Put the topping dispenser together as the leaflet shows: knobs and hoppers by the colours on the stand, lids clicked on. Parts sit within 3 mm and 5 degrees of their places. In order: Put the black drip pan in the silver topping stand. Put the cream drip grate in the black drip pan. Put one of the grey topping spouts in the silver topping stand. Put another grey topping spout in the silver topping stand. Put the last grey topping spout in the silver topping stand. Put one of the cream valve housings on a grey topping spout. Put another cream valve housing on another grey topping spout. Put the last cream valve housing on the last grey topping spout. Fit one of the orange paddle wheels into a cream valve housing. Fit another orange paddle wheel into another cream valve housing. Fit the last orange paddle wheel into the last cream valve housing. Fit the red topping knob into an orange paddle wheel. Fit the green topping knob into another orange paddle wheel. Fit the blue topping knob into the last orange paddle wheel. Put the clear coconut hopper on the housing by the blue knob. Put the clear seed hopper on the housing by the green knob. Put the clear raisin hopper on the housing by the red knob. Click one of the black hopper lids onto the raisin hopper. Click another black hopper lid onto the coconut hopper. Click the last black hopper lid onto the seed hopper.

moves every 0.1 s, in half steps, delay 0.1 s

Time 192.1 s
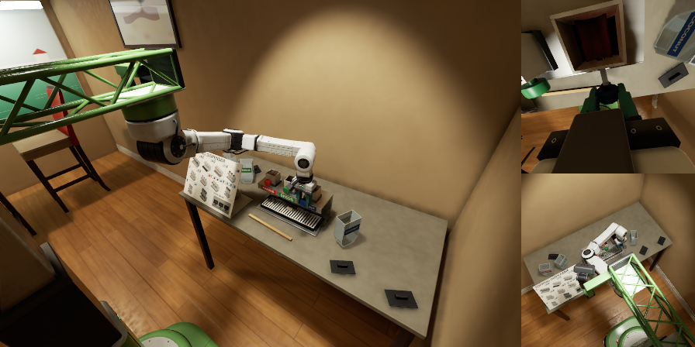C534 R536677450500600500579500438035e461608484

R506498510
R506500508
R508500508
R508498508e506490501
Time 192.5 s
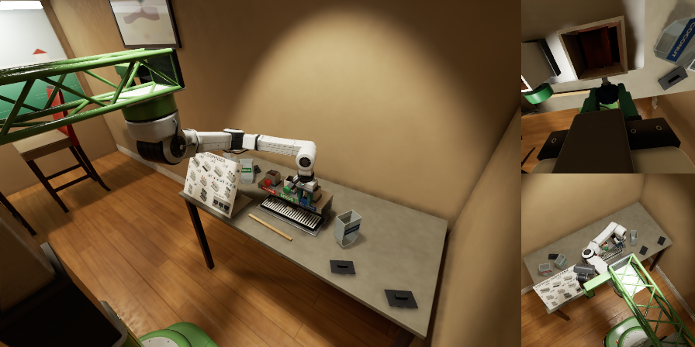C534 R537677452500600500579500438035e462608484

R506498510
R506500510
R506500508
R508498508
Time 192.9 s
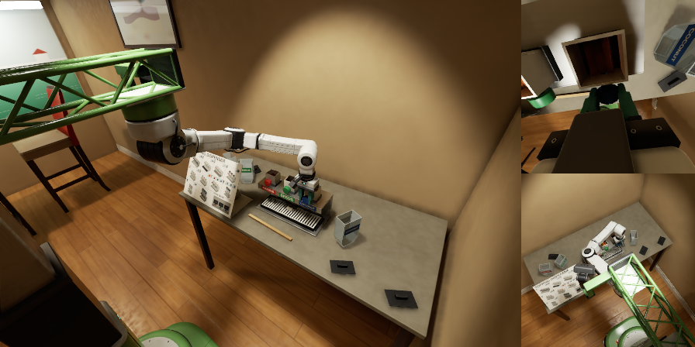C534 R539677454500600500579500438035e463607484

R506498508
R506498508
R506500508
R504498507
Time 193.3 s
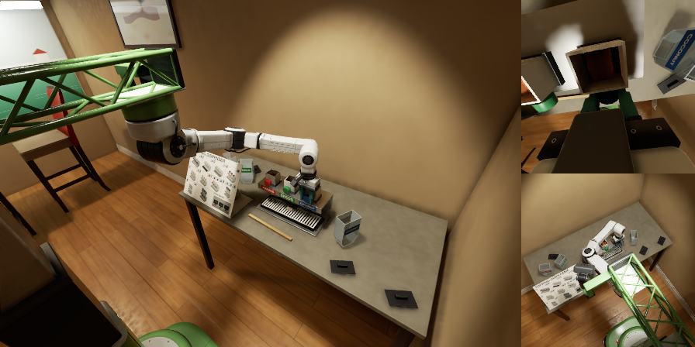C534 R540677456500600500579500438035e463606484

R501498502
hold
R499500498
hold
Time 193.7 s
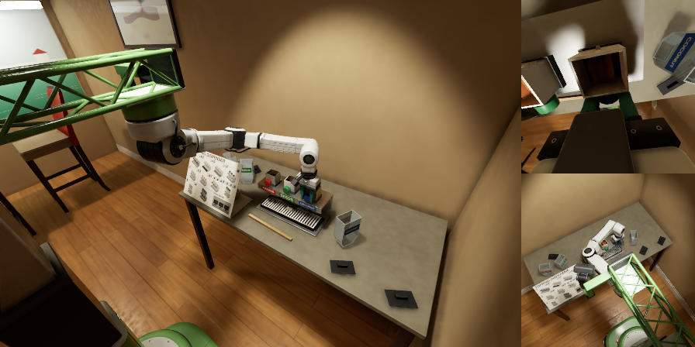C534 R541677456500600500579500438035e464606483

hold
hold
R500498500500500500540
hold
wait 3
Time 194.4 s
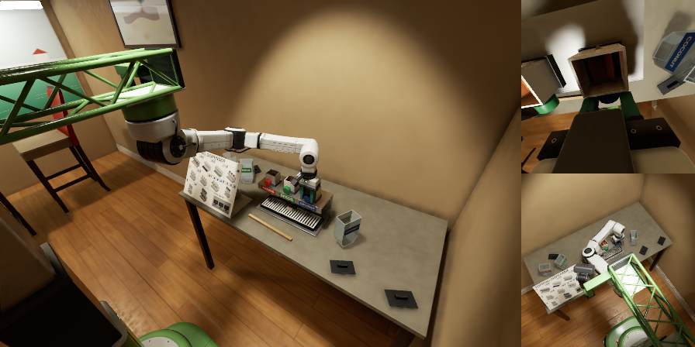C534 R541676456500600500579500438043e464606484

hold
hold
hold
hold
